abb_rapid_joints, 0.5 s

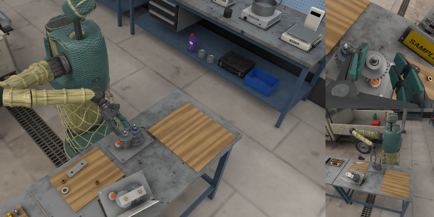R joints 128 50 60 133 -119 -57 79, 683 -117 185, 68 19 -71, 27 -96 -1, 55. Torso joints 574. Base. Camera 1599 -658 1455, -51 47 -72, 64 77 5
MoveAbsJ [127.6,50.2,59.6,133.0,-118.6,-56.9,78.8], vmax, fine, tool0;
g_MoveTo 54.8;
Set_torso [574.3];
Set_base [0.0,0.0,0.0];

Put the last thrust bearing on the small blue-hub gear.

MoveAbsJ [130.2,61.2,56.0,134.4,-119.1,-60.3,74.6], vmax, fine, tool0;
Set_torso [573.5];
Set_base [0.1,0.0,0.0];
